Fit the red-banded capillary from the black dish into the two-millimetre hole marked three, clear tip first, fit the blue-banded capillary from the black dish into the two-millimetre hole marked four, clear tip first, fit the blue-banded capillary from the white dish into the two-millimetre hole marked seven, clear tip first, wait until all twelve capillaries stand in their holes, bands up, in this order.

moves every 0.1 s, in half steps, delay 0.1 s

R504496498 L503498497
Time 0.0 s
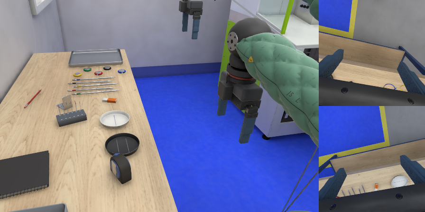C530 R537560495500600500522500403110e629480579 L553586376500600500522500402110e603560264

hold
R503496500 L503498500
R500494503
R500492506499502501500
R500492508496504502500
R500492508496504502500
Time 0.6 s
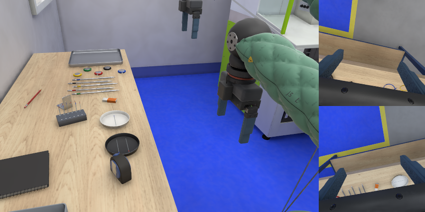C530 R536559496500600500522500402110e630480580 L553587376500600500522500402110e603560264

R499490513496504502500e497502500
R499488513496504502500
R498486514493504502500
R497486519493504502500e503510506
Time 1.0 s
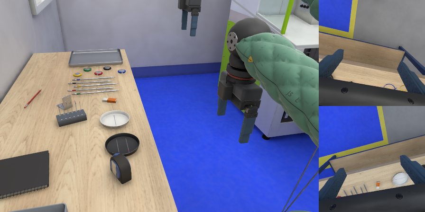C530 R535558498499600496519496402110e632483582 L553586376500600500522500402110e603560264

R495486523493506502500e505510507
R497484521490508502500e506512508
R495486523489508503500e506520511
R494486524489506503500e508522512
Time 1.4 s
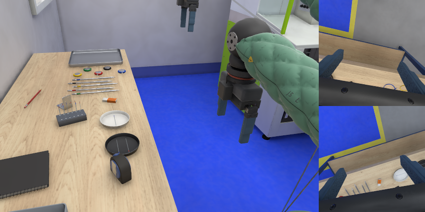C530 R534555503498599490515490402110e636487585 L553586376500600500522500402110e603560264

R495486526489506503500e506522511
R494484527487508502500e508524512
R494484527487508502500e509526514
R493484526486506503500e506532514
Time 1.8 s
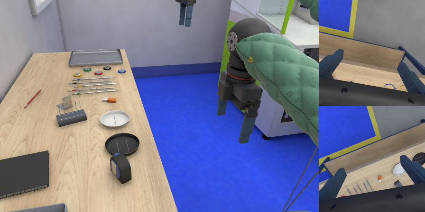C530 R532554508495598483511483402110e641493590 L553586376500600500522500402110e603560264

R493486526485506502500e506534514
R491488527485508502500e505534513
R490488526483508504500e505536513
R491488524483506504500e502540513 L503496497
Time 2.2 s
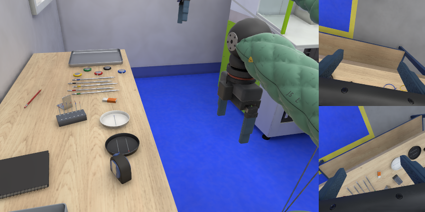C530 R530551514492595471506471404110e644502594 L553587376500600500522500402110e603560264

R490490523482504502500e498544511
R488490522480504504500e496546510
R488492519480506504500e499546510
R488492516480504504500
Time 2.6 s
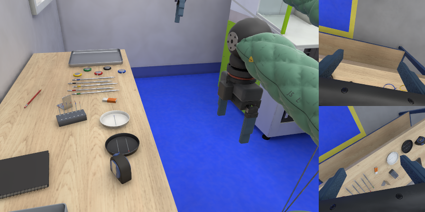C530 R526549519489590459503459409110e647512597 L553586376500600500522500402110e603560263

R488494513480502504500
R485494511479502502500e483566506
R483494506478502504500e479576505
R479496502478502504500e470588503
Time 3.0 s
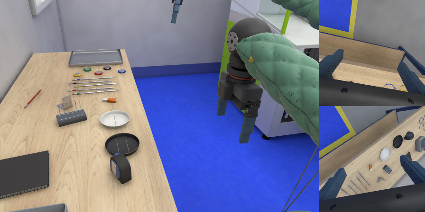C530 R522548522485583446502446416110e647521599 L553586376500600500522500402110e603560263

R476498500480500504500e463592499
R467502497482500505500
R462506497483500506500e446604488
R453510498483498506500e438608484
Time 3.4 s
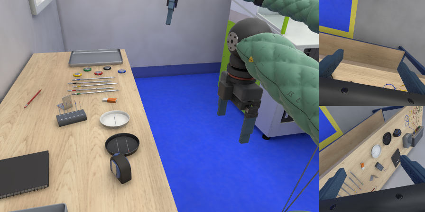C530 R517548523483574435503435424110e643533599 L553586376500600500522500402110e603560263

R447518495486498506500e432608476
R437526491490498507500e419606467
R429536489493498507500e415596460
R424540485496498507500e416582456
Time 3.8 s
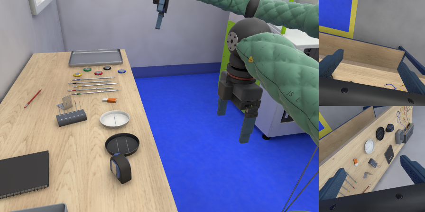C530 R504553523481566427507427432110e632550596 L553586376500600500522500402110e603560263

R420544478499498507500e411576449
R421544474502498507500e413568444
R419548467505498507500e410560439
R416548464507498507500e405552432
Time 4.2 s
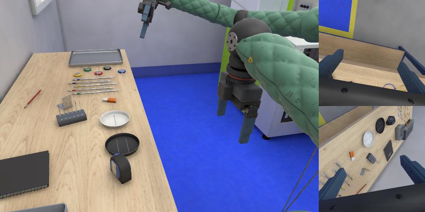C530 R487563519480564426512426434110e617564587 L553587376500600500522500402110e603560263

R413548461513500507500e406542428
R413546461516500506500e409534425
R412546460519500506500e407524421
R412544463522500506500e409514419
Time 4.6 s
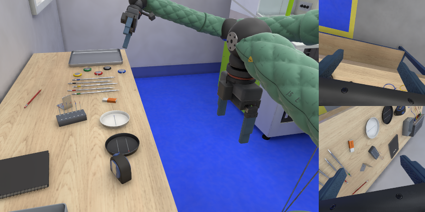C530 R468574511478568430516432429110e599572574 L553586376500600500522500402110e603560263

R412540463526500507500
R416536464529500507500
R420530462530500506500
R429524462531500504500
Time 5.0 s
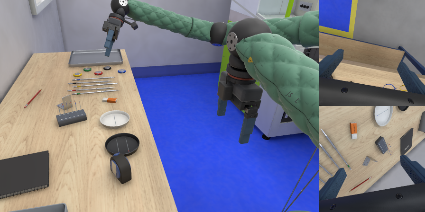C530 R449583503476578442519445419110e583573559 L553586376500600500522500402110e603560263

R437518459530498503500
R446512453528496502500e430470411
R454506444526492502500e434464412
R462500441524490500500e440464412
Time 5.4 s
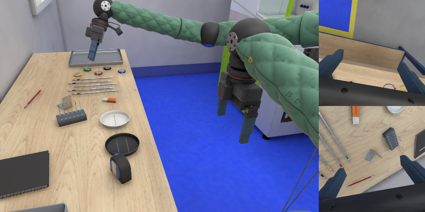C530 R435588494476588458522463410110e569568544 L553586376500600500522500402110e603560263

R473498435523490499500e442466412
R480494430521488498500e442462409
R487490428518486495500e448458409
R493488428517486494500e455460410
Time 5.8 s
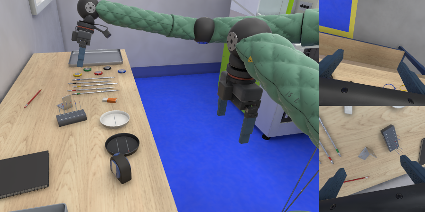C530 R428589482480593470528476407110e560561530 L553586376500600500522500402110e603560264

R496484431515488495500e459460414
R499480436514488497500e464462418
R502478442514488497500e468466419
R502478450513490495500e471466419
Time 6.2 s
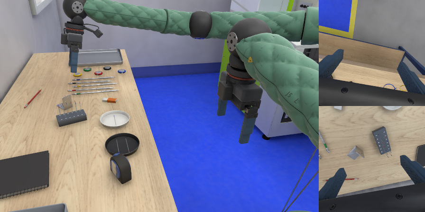C530 R426587466487597480537486408110e553552518 L553586376500600500522500402110e603560264

R502478453511490497500e474470422
R501474457510492498500e474466425
R503476464510492498500e478472429
R504476469510494498500e478478429 L503498500
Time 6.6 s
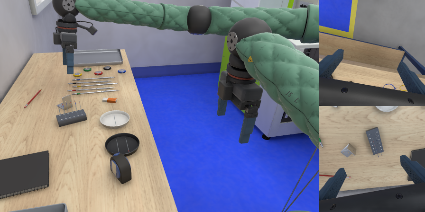C530 R425583457490599487543493410110e549545509 L553586376500600500522500402110e603560264

R505478474510494498500e482480434
R505480477507496498500e483482436
R503482481506496500500e486484441
R504486487e486486450
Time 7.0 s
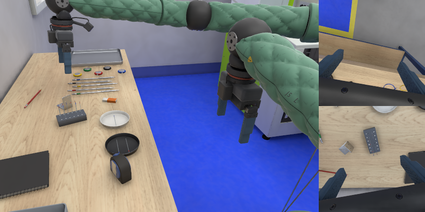C530 R425579451492599493547498412110e547540503 L553586376500600500522500402110e603560264

R504488490503498500500e491496451
R504490493e489498452
hold
R503494497501500501500
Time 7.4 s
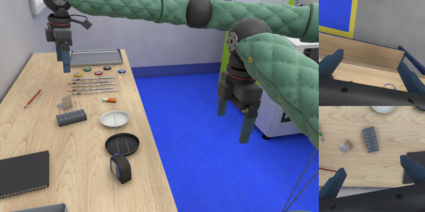C530 R425577449493600495549499413110e547538500 L553587376500600500522500402110e602560264

R504496498
hold
R504496498500500500460
R504496498500500500460 L494496503500506500500e493492507
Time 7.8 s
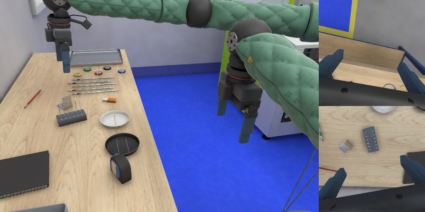C530 R425577449492600496549500413110e547538500 L553586376500600500522500402110e603560264

R504496498500500500460 L479498511500516500460e486466509
R504496498500500500460 L449496526500532500460e469462531
R504496498500500500460 L415496542501550501460e453480557
R503496500500500500461 L392496556501566501460e440494583
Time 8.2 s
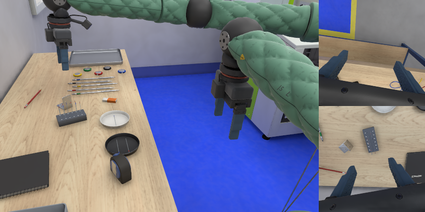C530 R425577449493600496549500413058e547538500 L548587379500600500510500401083e599554267

L378500562500576500500e435496598
L373508565499580501500e435494606
L370524565500580503500e440498610
L373544565501578501500
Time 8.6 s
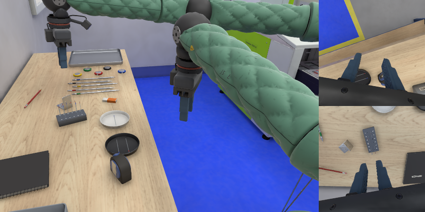C530 R425577449493600496549500413019e547537500 L523587391501600500459500409043e587551285

R506492497 L371562564501580501500
L378572562502578504500
L385576557502572504500
L407578545500558503500e471528620
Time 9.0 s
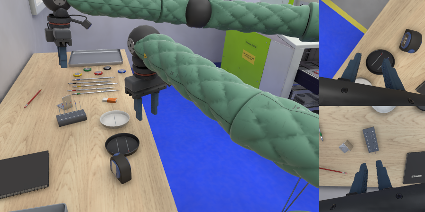C530 R425577449493600496549500413019e547537500 L499597403502600500421501439043e577553308

L436576531500540503500e483526593
L469560513502522504500e491530557
L492542503
R506494497 L501522499
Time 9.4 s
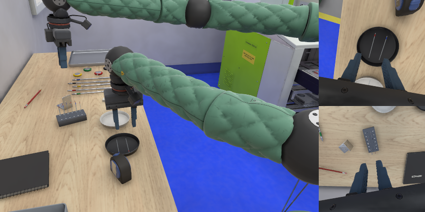C530 R425577449493600496549500413019e547537500 L481615413501600500404501473043e573557324

L503508500
L503500500499500501500
hold
hold
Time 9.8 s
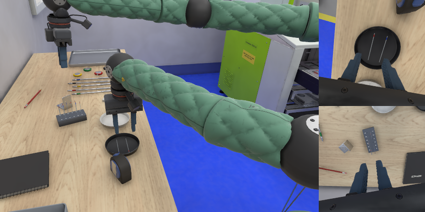C530 R425577449493600496549500413019e547537501 L481618413500600500403500474043e573559325

R504496498
hold
L504492496
hold
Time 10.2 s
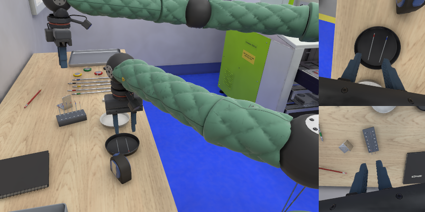C530 R425577449493600496549500413019e547537500 L481618413500600500403500474043e573559325

hold
L504496498
hold
L504496498500500500471
L504506498
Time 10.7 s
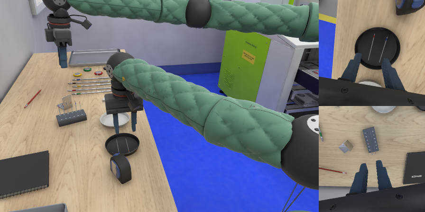C530 R425577449493600496549500413019e547537501 L481618412500600500403500474043e574559324

L506520500
L504536501
L506546503
L507550501
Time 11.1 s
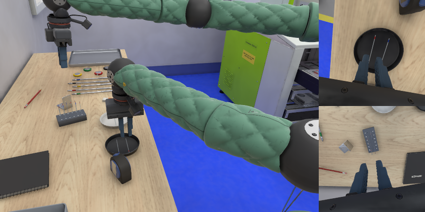C530 R425577449493600496549500413019e547537501 L481624413500600500403500474014e574562325

L506542500
L503530500
L503514500
hold
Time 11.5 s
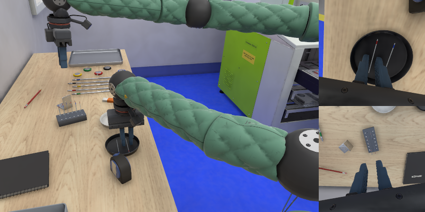C530 R425577449493600496549500413019e547537501 L482632413500600500403500474014e575567326

hold
hold
L503500497500500500497
hold
hold
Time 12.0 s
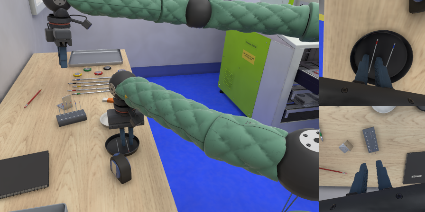C530 R425577449493600496549500413019e547537500 L482632413500600500403500474013e575567326

L503500500500500500497
hold
L503500500500500500497
hold
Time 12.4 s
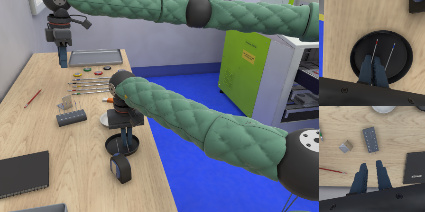C530 R425577449493600496549500413019e547537500 L482632413500600500403500474005e575567326

L504500498
hold
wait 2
L504486498e497494519
L504470498
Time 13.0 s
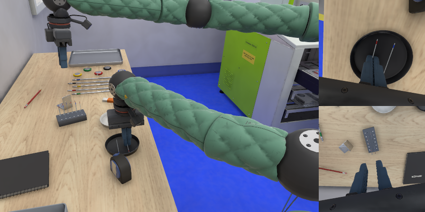C530 R425577449493600496549500413019e547537500 L482632413500600500403500474000e575567326

L501452499501502501500
L501448501502504504500
L494456503503512508500
L488466508503520514500
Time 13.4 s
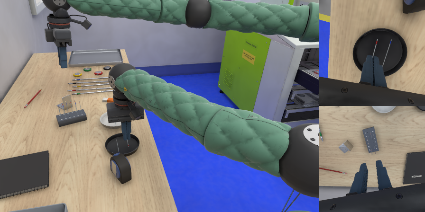C530 R425577449493600496549500413019e547537501 L482626413499600500403500475000e574563324

L481474512504528520500
L474474517504534525500
L467472521504544534500
L460468526502550540500e499496504
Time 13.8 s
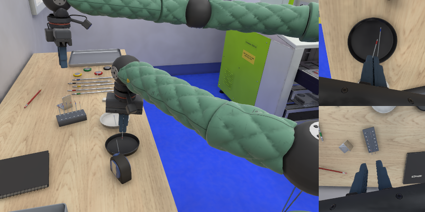C530 R425577449493600496549500413019e547537500 L477619416486599504401487494000e574561322

L457468529498552544500e497492506
L455466532494552546500e499490507
L453464530491552549500
L453462530487550550500
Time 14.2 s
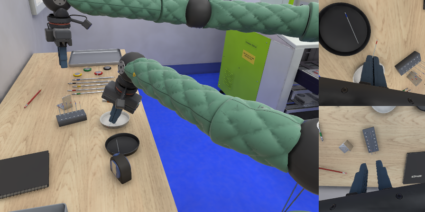C530 R425577449493600496549500413019e547537501 L469614421464593512411462525000e574557319

L456464527484548550500
L456462530480546552500
L456462530475542553500
L459462530475538553500
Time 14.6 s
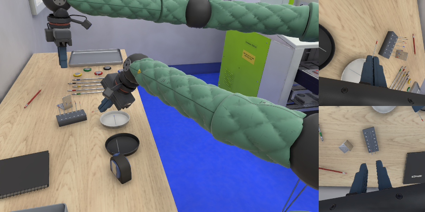C530 R425577449493600496549500413019e547537500 L458606428437575521449439561000e574554319

L457460529471536555500
L457460529470534557500
L459462530467528557500
L460466529464524557500
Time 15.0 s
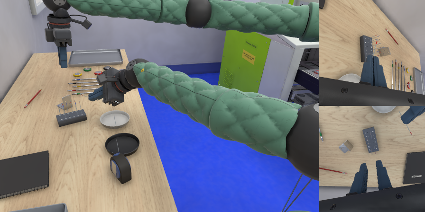C530 R425577449493600496549500413019e547537500 L448599435419551528491442581000e573552322

L462468527463520558500
L463472526463516558500
R506494497 L464480524467512551500
R507494495 L461482522469508545500
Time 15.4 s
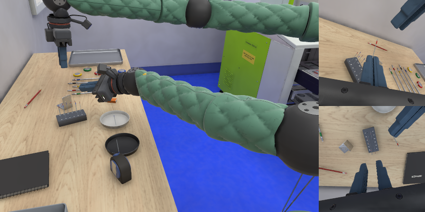C530 R425577449493600496549500413019e547537500 L439593441408523531523469592000e572557329

R508494494 L463486520475504536500
R511494494 L465488517481502529500
R511492494 L471490511490500520500
R508492494 L478494507493500513500
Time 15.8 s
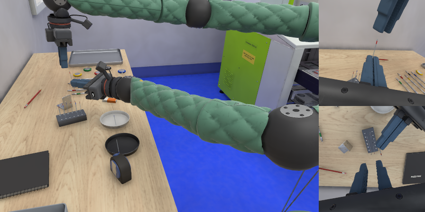C530 R426577448493600496549500413019e547537501 L431591446406505533532495594000e572563339

R505494494500498500500 L486494503496500507500
L492494503
hold
hold
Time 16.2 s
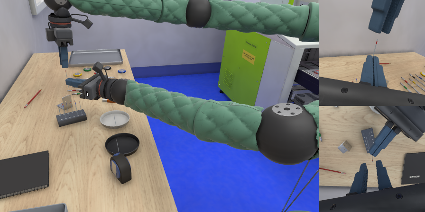C530 R427576448493600496549500413019e547537501 L427591448406500533533500594000e572566345

hold
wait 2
R507494495 L503494500
R508492497
hold
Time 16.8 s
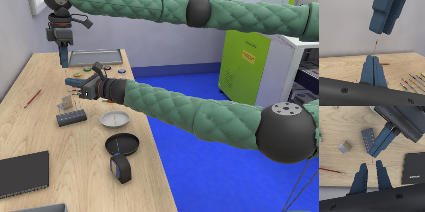C530 R427576448493600496549500413019e547537502 L426590447406500533533500594000e572566345

hold
hold
R503508497 L504494498
R500518497
R501526499
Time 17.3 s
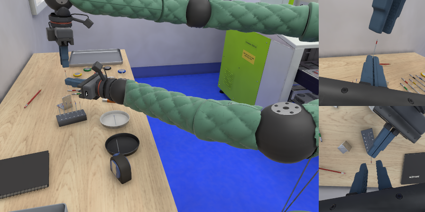C530 R427577447493600496549500413019e547538502 L426590448406500533533500594000e572566346

R503524497 L504494498
R504516498
R504502498500502500493
hold
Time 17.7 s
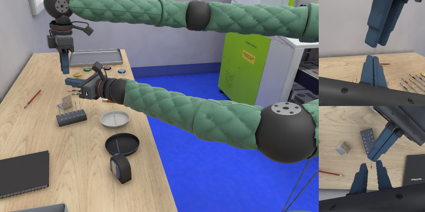C530 R426582447493600496549500413019e547540502 L426590448406500533533500594000e572566345

hold
R504496498500498503495
hold
R504496498500500500497
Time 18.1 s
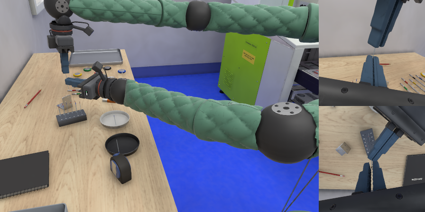C530 R427582447492600496549500413006e547541502 L426590448406500533533500594000e572566345

hold
hold
L504494498500500500540
L504494501500500500540
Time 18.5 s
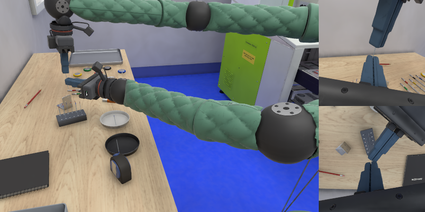C530 R427582447492600496549500413000e547541502 L426590447405500533533500595000e572566345

L504494501500500500540
L503494500500500500540
L503494497500500500521
hold
